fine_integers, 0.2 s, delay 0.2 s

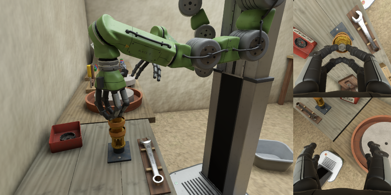R 329 -192 185, 46 35 -82, 50 -86 -9, 126, tips 18 -74 147, 18 74 147, -18 74 147, -18 -74 147. L 573 136 160, 0 0 -100, -62 79 0, 15, tips 19 15 147, 18 -16 147, -18 -5 143, -18 6 143. Base. Camera 670 680 425, -35 -87 -36, -93 37 -1
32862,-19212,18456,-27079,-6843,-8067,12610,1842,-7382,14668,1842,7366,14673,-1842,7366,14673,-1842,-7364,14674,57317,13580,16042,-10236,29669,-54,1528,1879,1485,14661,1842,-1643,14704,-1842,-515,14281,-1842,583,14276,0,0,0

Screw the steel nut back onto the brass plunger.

32833,-19211,18465,-27070,-6839,-8082,12610,1842,-7381,14669,1842,7362,14674,-1842,7362,14674,-1842,-7362,14674,57514,12013,15864,3992,31173,-36,78,1865,-171,13874,1842,1052,13494,-1842,761,13627,-1842,-690,13619,-1,4,0
